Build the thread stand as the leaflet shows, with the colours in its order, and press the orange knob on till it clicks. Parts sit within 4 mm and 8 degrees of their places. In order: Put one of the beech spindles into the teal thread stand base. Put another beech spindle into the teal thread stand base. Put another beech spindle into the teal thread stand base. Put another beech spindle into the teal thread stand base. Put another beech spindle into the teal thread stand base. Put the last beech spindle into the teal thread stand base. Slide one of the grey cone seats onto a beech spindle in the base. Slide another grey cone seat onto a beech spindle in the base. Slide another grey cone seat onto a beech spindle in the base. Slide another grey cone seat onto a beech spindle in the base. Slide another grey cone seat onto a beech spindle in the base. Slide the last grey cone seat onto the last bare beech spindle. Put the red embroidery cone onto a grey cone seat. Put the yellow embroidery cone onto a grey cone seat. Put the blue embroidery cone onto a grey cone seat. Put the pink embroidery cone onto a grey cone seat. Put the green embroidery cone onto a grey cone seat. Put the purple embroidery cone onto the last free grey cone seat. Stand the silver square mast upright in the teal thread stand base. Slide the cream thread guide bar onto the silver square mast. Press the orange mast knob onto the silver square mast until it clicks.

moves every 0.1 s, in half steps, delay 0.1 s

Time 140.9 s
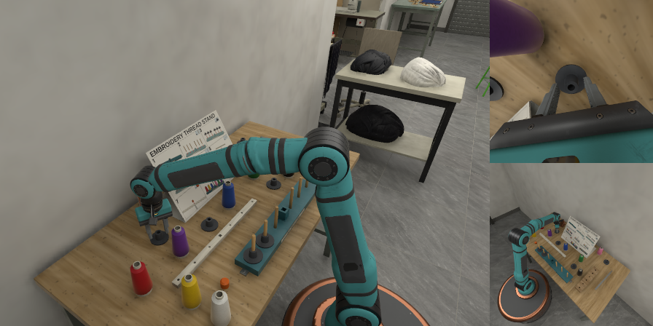C534 R431714445500600500412500452047

hold
R502496501500500500460
R502496501500500500460
R502496501500500500460
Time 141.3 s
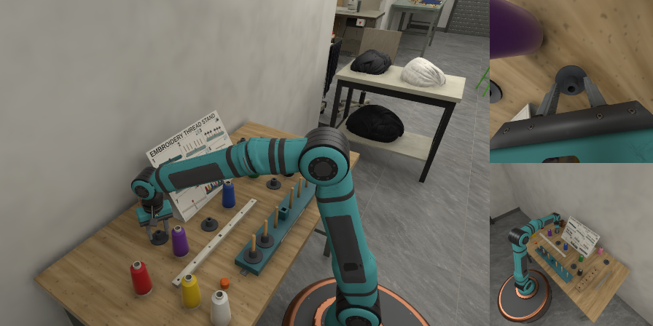C534 R431714445500600500412500452044

R502498501500500500474
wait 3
R503484499
R509470500
R530454503
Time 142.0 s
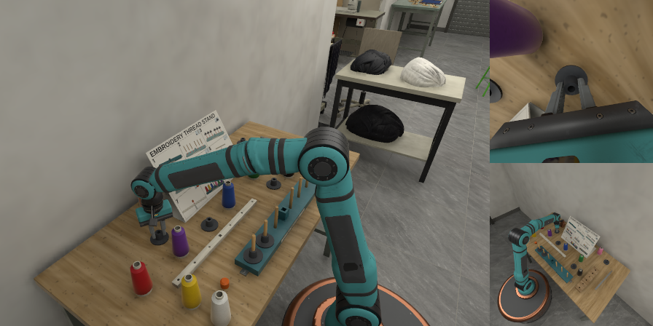C534 R431714446500600500412500452025

R555448507
R587448511
R609450513
R623454516
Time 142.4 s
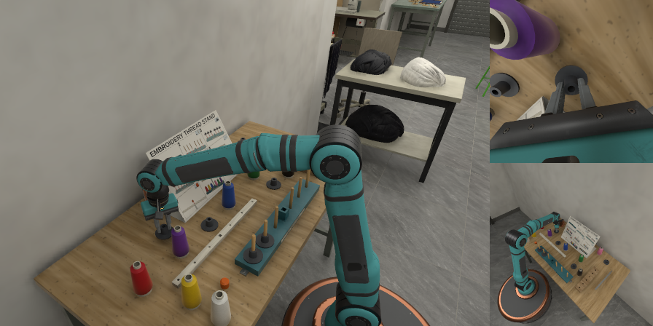C534 R439706446500600500412500452025

R627458516
R629460517
R630462516
R631460514
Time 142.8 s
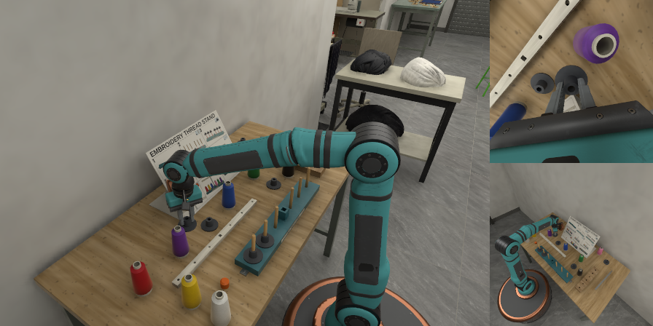C534 R460699449499600500412499452025

R629460513
R628460512
R628460512
R628460512
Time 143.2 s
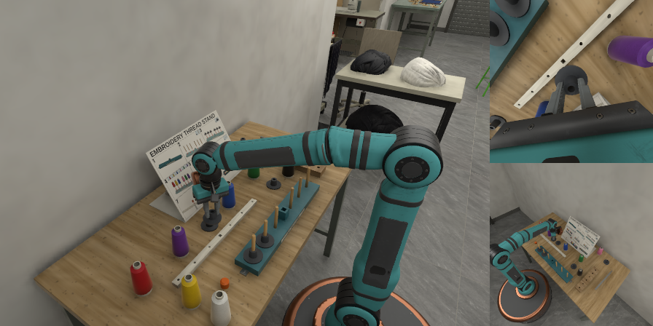C534 R479694451499600500412499452025

R630458511
R629458510501498498500
R629458510
R627460509
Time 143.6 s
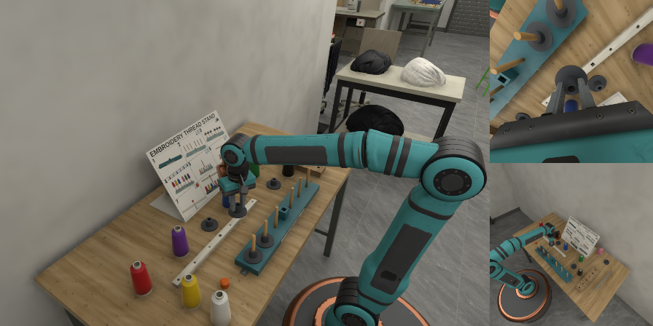C534 R504686454499600500412499452025

R622462510
R612470509
R596480507
R572494505
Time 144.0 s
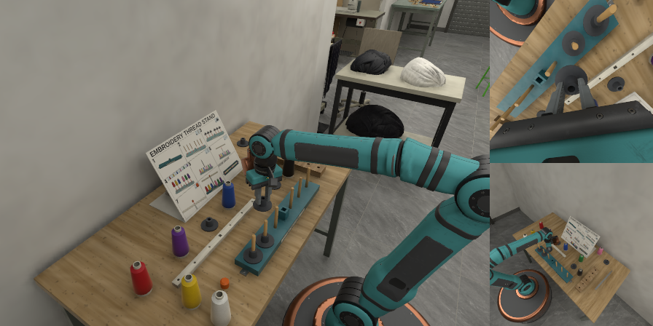C534 R525680455499600500412499452025

R551506503
R527512501
R512512500500500500500
hold
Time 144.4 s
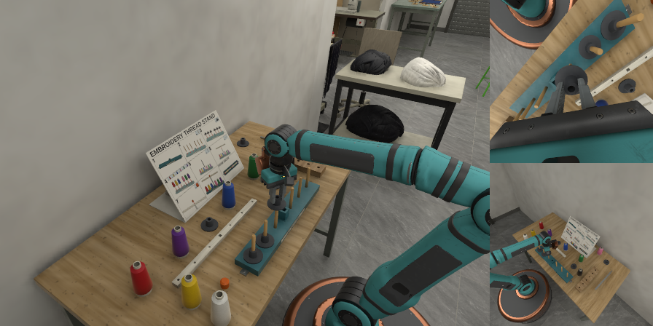C534 R535680456500600500412500452025

R500502500
hold
hold
hold
hold
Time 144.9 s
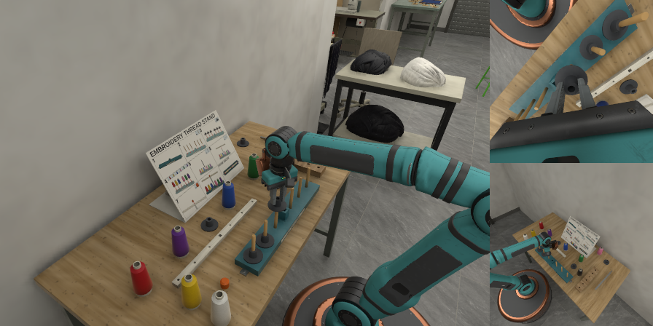C534 R535681456500600500412500452025

R503502499
R503506499
R503510499
R501512498
R501512498
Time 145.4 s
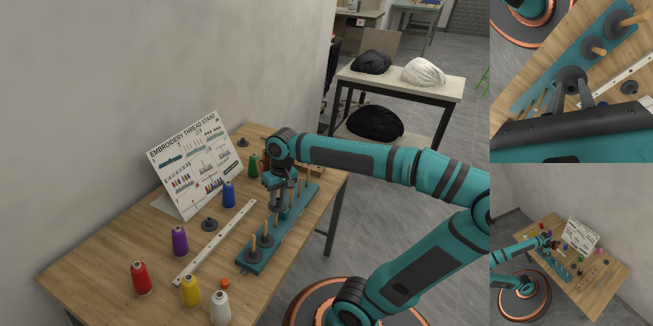C534 R535682456500600500412500452025

R501512498
hold
hold
hold
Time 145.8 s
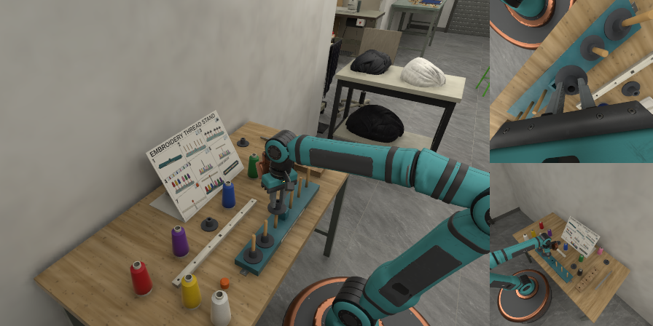C534 R535685456500600500412500452025

hold
R503516499
R503538499
R502568501
R500584500
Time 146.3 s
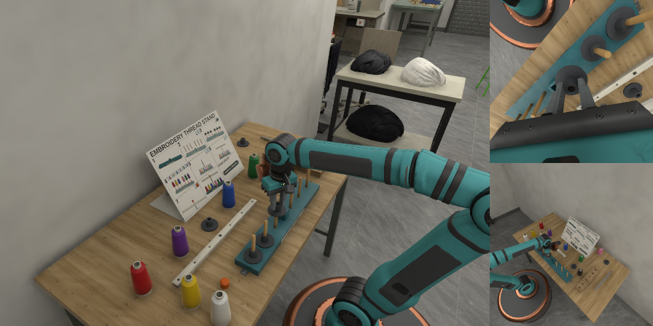C534 R535689456500600500412500452025

R500590500
R503582499
R503560499
R503540499502500501516
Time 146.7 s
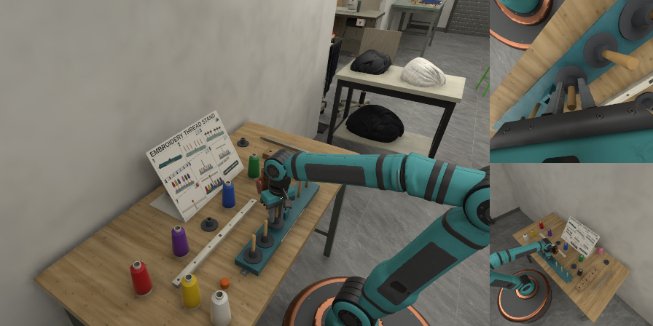C534 R535704456500600500412500452025

R501520498
hold
hold
hold
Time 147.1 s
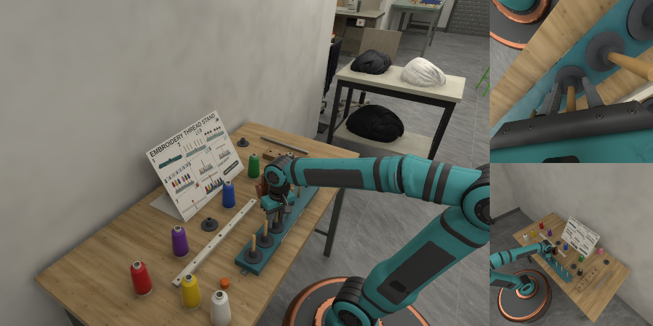C534 R535708456500600500412500452041

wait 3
R502484501
R502468501
R502442501
R501424498
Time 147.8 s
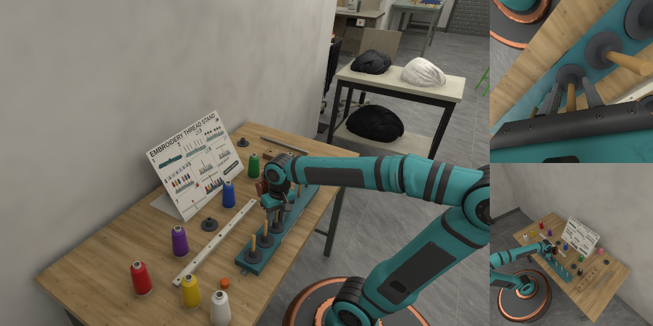C534 R535705456500600501412500452041

R501412498
R501410498
R498422499
R488438500
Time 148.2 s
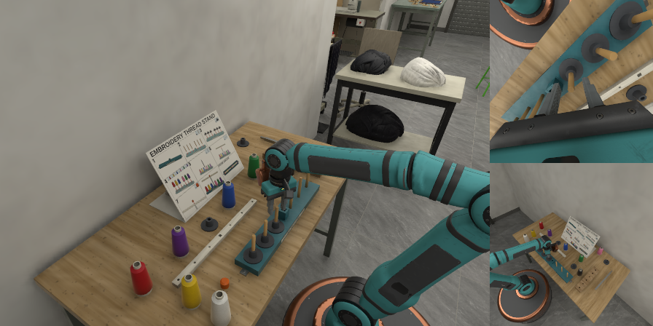C534 R535690456500600501412500452041

R461462504
R432484508498500499503
R403506511
R386520513
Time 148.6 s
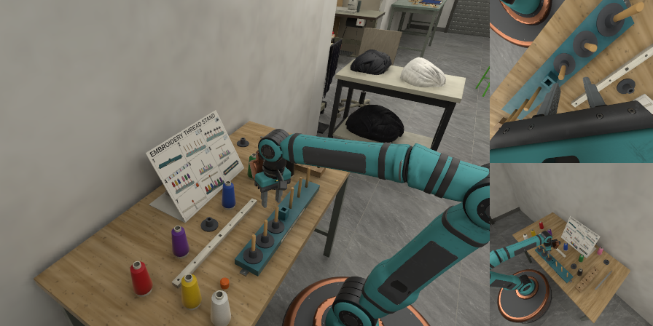C534 R530684457500600501412500452044

R379530513
R376536514499500502503
R377538512
R377540512
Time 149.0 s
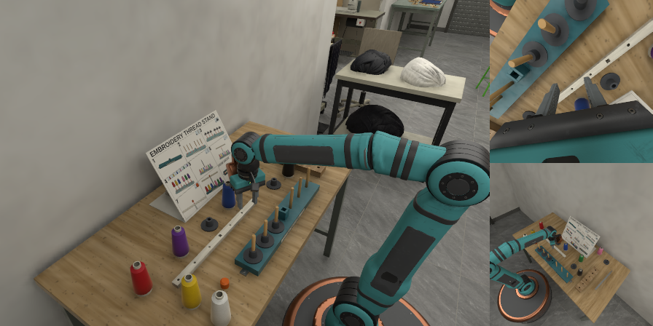C534 R507690459500600500412500452047

R379540513
R383542513502500501500
R396540511
R411540508
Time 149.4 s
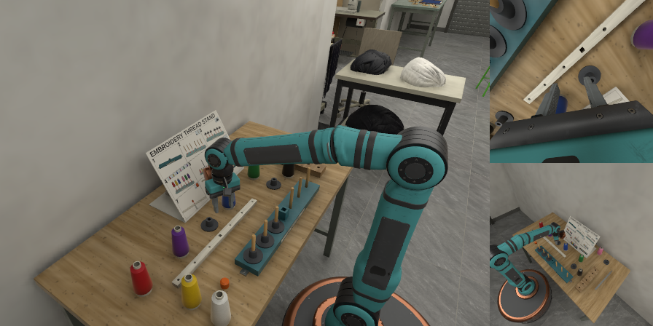C534 R486697462500600500412500452047

R435536506
R457532504
R478524502
R493516501
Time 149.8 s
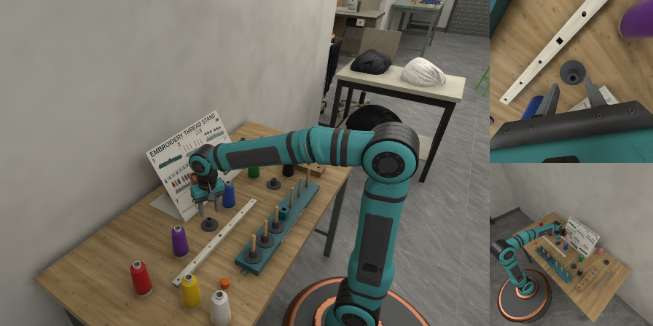C534 R474703463500600500412500452047

hold
hold
hold
R503508499
R503520499
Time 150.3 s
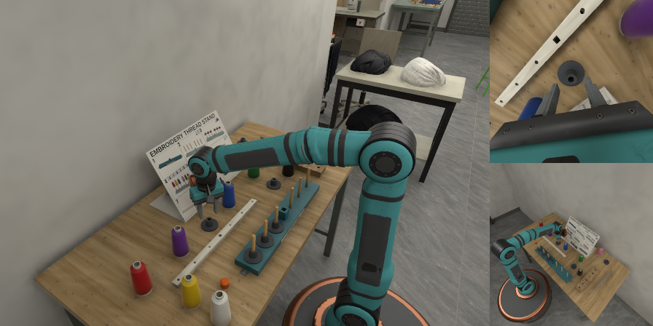C534 R474705463500600500412500452047

R503536499
R503544499500502500500
R503540499
R503528499
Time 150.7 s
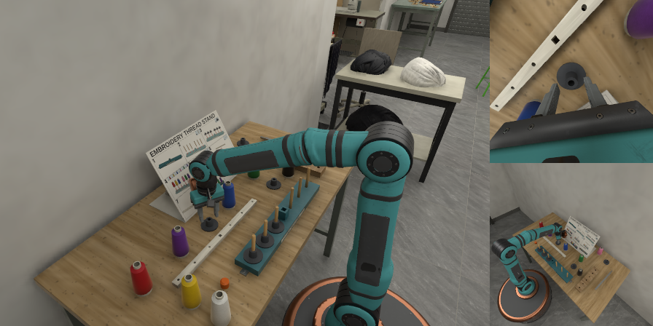C534 R474710463500600500412500452047

R501512498
hold
hold
R502498501500500500460
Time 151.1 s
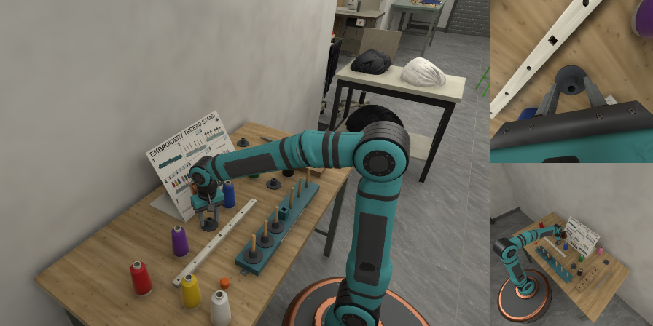C534 R474714463500600500412500452047

R502498501500500500460
R502498501500500500460
R501498498500500500474
hold
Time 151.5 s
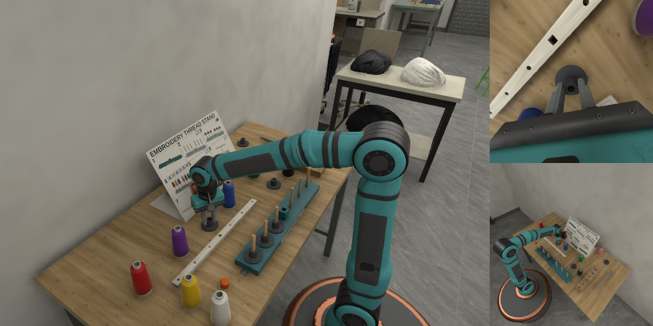C534 R474714463500600500412500452026

hold
hold
R503484499
R508470502
R526450507
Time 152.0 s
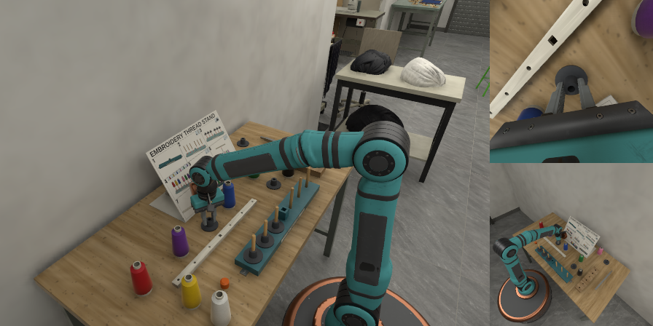C534 R474714463500600500412500452025

R549440515
R578436524
R599436531
R614442534
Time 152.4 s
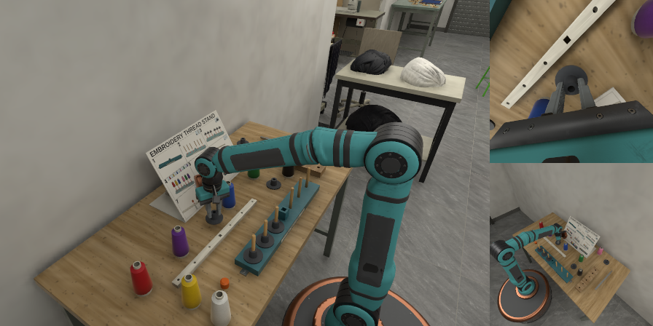C534 R481705465500600500412500452025

R618446534
R621450533
R621450533
R622450531500498500500
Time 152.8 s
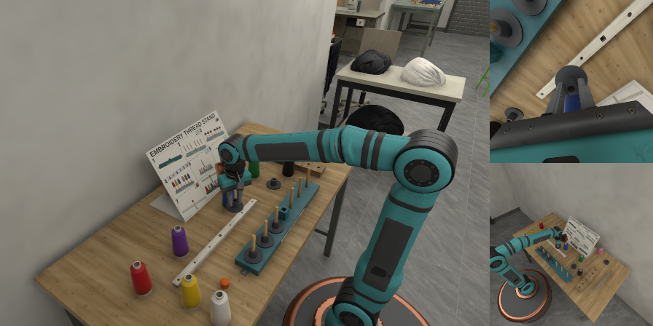C534 R500696471500600500412500452025

R622450531
R624450528
R623450529
R623452526
